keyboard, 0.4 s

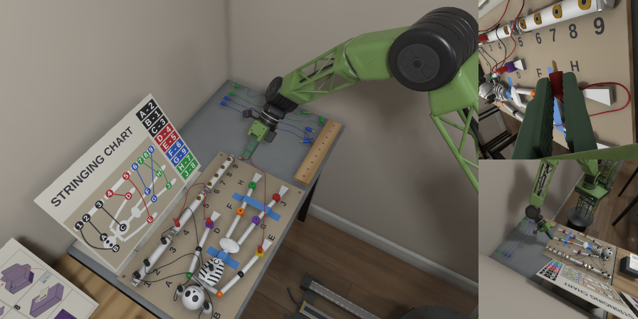R 15 890 677, -49 73 -47, 35 66 66, 12. Base. Camera 979, 0 80 60, 100 0 0

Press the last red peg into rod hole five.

> a49 r14 s41 k15 e17 l11 x11
